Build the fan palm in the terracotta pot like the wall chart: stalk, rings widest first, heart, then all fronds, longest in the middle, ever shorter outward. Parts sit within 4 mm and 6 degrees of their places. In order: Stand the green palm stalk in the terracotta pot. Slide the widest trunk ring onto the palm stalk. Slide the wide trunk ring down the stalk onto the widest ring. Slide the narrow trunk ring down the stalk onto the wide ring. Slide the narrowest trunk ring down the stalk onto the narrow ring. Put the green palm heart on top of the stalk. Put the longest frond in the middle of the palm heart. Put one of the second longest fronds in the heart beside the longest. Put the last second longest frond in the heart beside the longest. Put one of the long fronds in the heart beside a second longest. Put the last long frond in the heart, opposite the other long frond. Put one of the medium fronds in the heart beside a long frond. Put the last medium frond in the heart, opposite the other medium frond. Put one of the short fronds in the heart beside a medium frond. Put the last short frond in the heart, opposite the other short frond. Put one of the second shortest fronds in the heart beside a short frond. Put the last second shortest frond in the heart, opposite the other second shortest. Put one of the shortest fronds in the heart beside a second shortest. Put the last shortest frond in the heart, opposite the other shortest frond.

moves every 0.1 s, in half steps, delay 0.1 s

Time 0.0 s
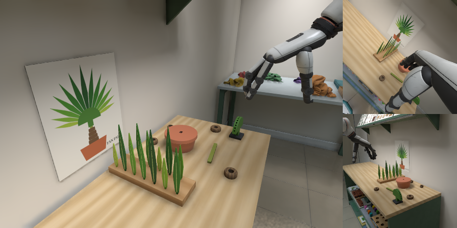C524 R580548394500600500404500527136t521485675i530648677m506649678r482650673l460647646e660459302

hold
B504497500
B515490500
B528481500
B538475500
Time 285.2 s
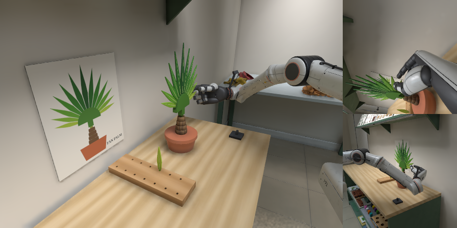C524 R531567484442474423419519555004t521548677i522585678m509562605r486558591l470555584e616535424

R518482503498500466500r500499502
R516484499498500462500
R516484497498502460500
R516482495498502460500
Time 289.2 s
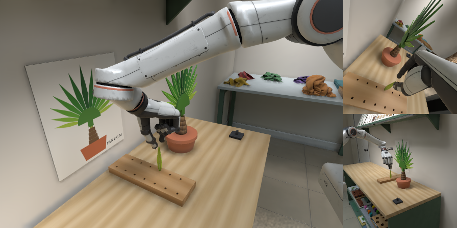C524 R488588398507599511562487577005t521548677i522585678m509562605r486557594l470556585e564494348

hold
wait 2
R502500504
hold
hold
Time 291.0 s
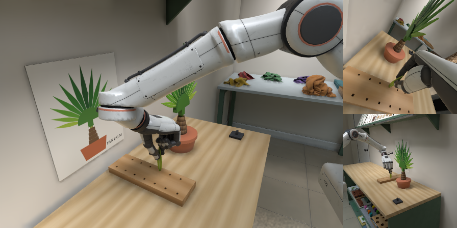C524 R489601398507599511562487577000t522555677i523579679m509562605r486557594l470556585e560498349

Rt500506497i501494497m500500499r500500499l500500499
Rt501512495i502487495m500500495r500500496l500500496
Rt502518492i503483492l501500496
Rm500500495r500500496l501501496
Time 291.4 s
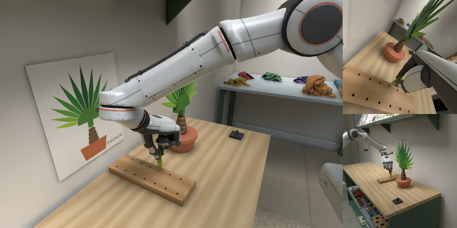C524 R489601398507599511562487577000t521557677i523577678m509562604r486557592l470556583e561498349

Rt502517494i503483493m500500496r500500496l501501496
Rm500500496r500501496
Ri503483494m500500496r500501496l501501497
Rm500500496r500501496l500501497
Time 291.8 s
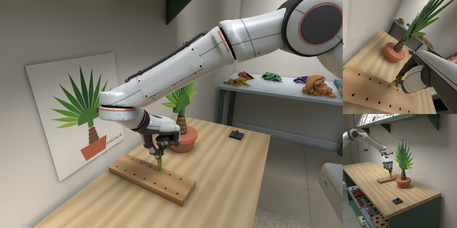C524 R489601398507599511562487577000t522557676i523577678m509562598r486557587l470557579e561498349

Rm500500496r500501496l500501497
Rm500500496r500501496l500501497
Rm500501496l500501497
R504496500m500501497r499502498l500501498
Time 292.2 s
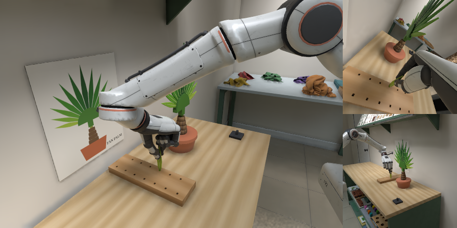C524 R489601398507599511562487577000t522557676i523577678m509563592r486558582l470558574e561498349

R504480500
R502462500
R500462500502492494500r500502499
R502474502505482488500
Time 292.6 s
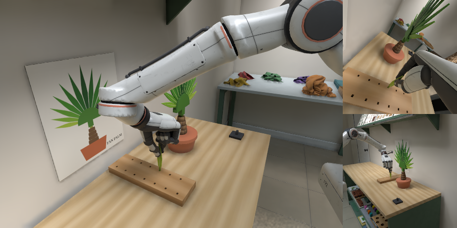C524 R489597398507599511562487577000t522557676i523577678m509564590r486560580l469559572e562496349

R502484502507476484500
R502484502509472479500
R502484500509472477500
R502484500509472477500
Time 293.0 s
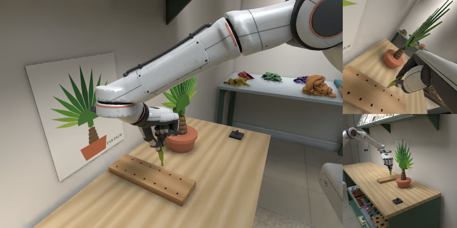C524 R490592399516597517546477586000t522557676i523577678m509564590r486561579l469559572e562495346

R502484502509472477500
R502484502509472477500
R502484500509474477500
R502484502509474477500
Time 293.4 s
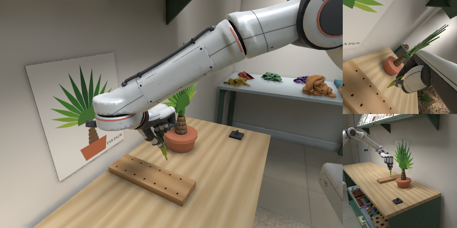C524 R490589399527593526525467591000t522557676i523577678m509564590r486561579l469559572e562495343

R500486504511474477500
R500486502510474475500
R500484502508474475500
R500484504508476475500
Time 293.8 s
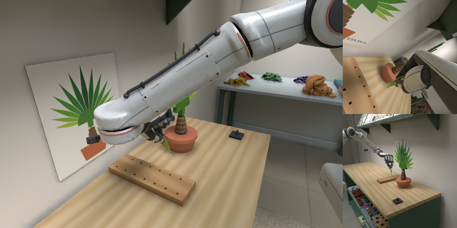C524 R490585400537583541496458591000t522557676i523577678m509564590r486561579l469559572e563494341

R500484506510476475500
R500484504510476475500
R500484504508476473500
R500484506508478473500
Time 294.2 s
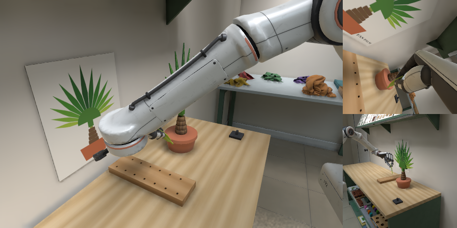C524 R490581402544572554471455584000t522557676i523577678m509564590r486561579l469559572e564492339

R500484508510478475500
R500484508510478473500
R500484508510478473500
R500484508510478473500
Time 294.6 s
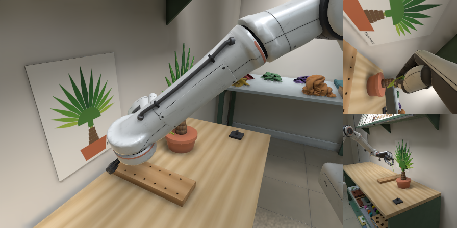C524 R490577404547558567448457574000t522557676i523577678m509564590r486561579l469559572e565491338

R500484508508478473500
R500486508510478471500
R500486508510480471500
R500486508510480473500
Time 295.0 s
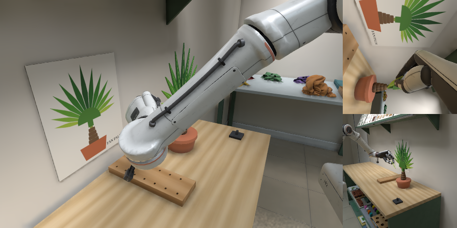C524 R489573406545542578428465560000t522557676i523577678m509564590r486561579l469559572e567488338

R500486508510480473500
R502490508510480473500
R505492512509484479500
R509496515505490486500
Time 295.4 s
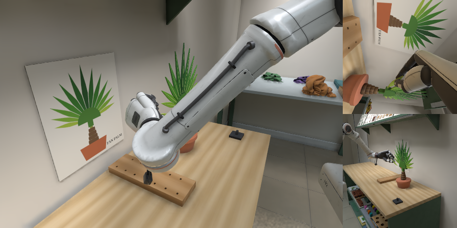C524 R489570408541528587415476548000t522557676i523577678m509564590r486561579l469559572e569486338

R513500523501494492500
R518504527
R515502519500500500500
hold
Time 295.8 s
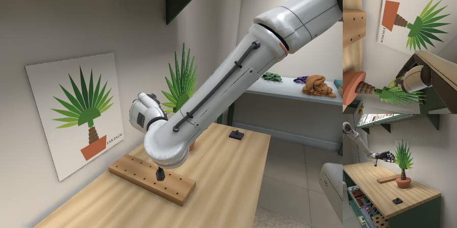C524 R490570413537521591410483540000t522557676i523577678m509564590r486561579l469559572e571484340

hold
hold
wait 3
R504498502
R506496506
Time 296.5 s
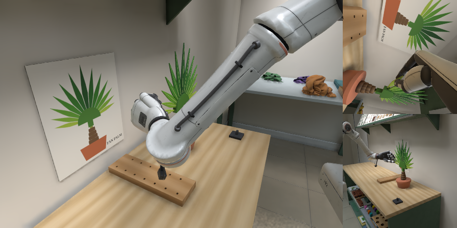C524 R491570414537521590410483541000t522557676i523577678m509564590r486561579l469559572e571484340

R509496509
R506498508
R506498506
R504498506
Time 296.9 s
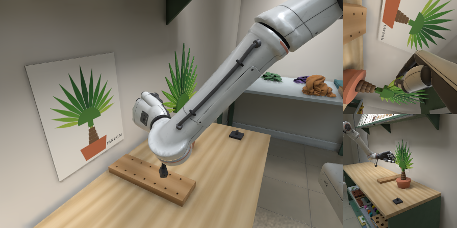C524 R492570415537521590410483541000t522557676i523577678m509564590r486561579l469559572e572483341

R504500506
R504500506
R506500506
R508500507
